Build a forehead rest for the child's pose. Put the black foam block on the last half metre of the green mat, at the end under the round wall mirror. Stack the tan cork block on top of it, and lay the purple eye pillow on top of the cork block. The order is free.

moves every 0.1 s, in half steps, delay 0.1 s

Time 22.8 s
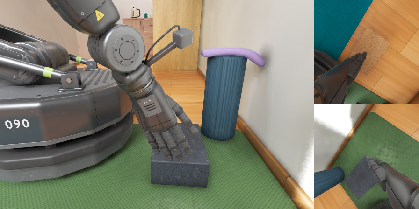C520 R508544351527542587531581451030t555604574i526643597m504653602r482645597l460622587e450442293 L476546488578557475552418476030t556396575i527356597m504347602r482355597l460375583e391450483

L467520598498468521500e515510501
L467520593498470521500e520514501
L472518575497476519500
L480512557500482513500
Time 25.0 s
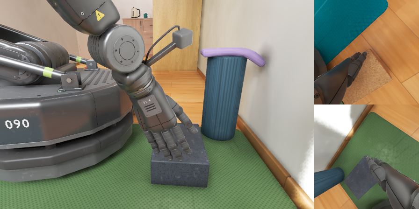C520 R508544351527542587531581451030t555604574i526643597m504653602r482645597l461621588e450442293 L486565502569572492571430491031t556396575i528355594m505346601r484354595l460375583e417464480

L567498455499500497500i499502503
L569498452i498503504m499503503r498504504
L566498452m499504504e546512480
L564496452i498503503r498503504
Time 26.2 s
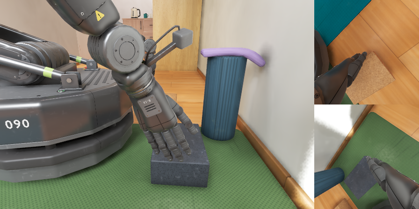C520 R508544351527542587531581451030t555604574i526643597m504653602r482645597l460622587e450442293 L504558486570571491570429491030t556396575i526357598m504346602r481357599l460375583e423466471

L495460502r501499499e476494508
Li500501500
Li500501500
Li501497496
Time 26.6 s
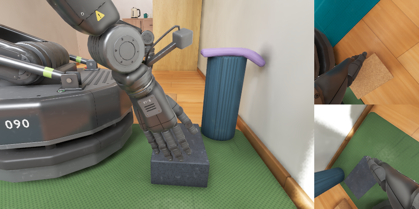C520 R508544351527542587531581451030t555604574i526643597m504653602r482645597l460622587e450442293 L503551486570571491570429491029t556396575i526360601m504346602r482355597l460375583e420466472

L500498500
hold
R502496510 L504494502501504498500
R507492526502500501500l499502497 L511488505500512496500i500497496
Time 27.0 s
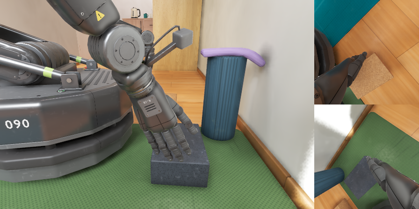C520 R508544351527542587531581451030t555604574i526643597m504653602r482645597l460622587e450442293 L503551486570571491570429491029t556396575i527360601m504346602r482355598l460375583e419466472

R513488546503500504500 L520482510502522492500
R521482562503500504500 L527478513503530490500i500501500
R522480573503500504500l500502497e496528530 L529476514501536489500i500497496
R521482580503500504500 L527476513501536489500
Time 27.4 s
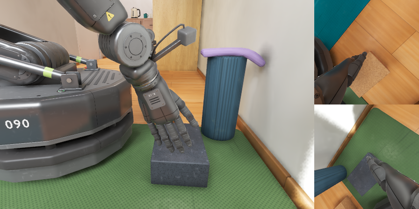C520 R511541361526541587530583452030t555604574i526643597m504653602r482645597l460622587e448446298 L508548488571567479563426478028t556396575i526361602m504346602r482355598l460375583e420465479

R518484580503500504500 L522478513502536487500
R515484581504500506500 L521480512502536487500
R513488582 L516482512502536487500
R510490583503498504500 L513486509502536487500i500501500e505484549
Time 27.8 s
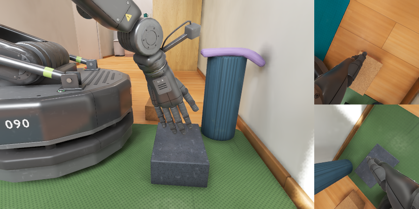C520 R515539376525540588527585454030t555604574i526643597m504653602r482645597l461622587e448452305 L512544490570562464551422464029t556396575i526359601m504346602r482355598l460375583e420463486

R506492583504498504500 L509490509502536487500i500497496
R503494584504500506500e506530555 L506490510504536488500
R496500585502500505500e502530559 L503492508504536488500i501495494
R495500582503500504500 L501494507502536487500
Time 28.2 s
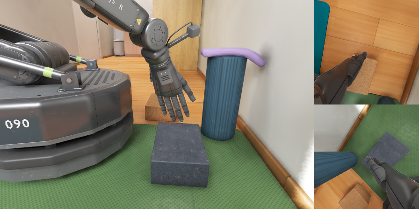C520 R516537394523539589524587456030t555604574i526643597m504653602r482645597l461622587e448459316 L514542491563557447533419452028t556396575i526360601m504346602r482355598l460375583e421460496

R490504582503500504500 L497500505501536489500
R490504582503500504500 L497500505502536487500i500501500
R486508582502498505500 L493504505504536488500
R485510580502498505500e505516563 L490504506504536488500
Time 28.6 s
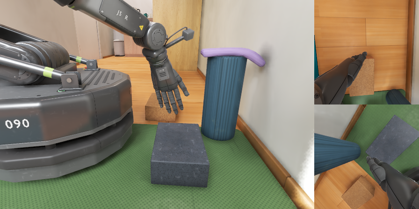C520 R514538411522538590522588458030t555604574i526643597m504653602r482645597l461622587e447464330 L514541491552553433512418445029t556396575i527359601m504346602r482355598l460375583e423456503

R481510580504500504500e505512563 L489506504502536487500i500495494
R478512581504500504500e501510565 L487510505502536487500
R477514578503500504500e497506568 L483514503504534488500
R475516577503500504500e499504569 L482516505504534488500
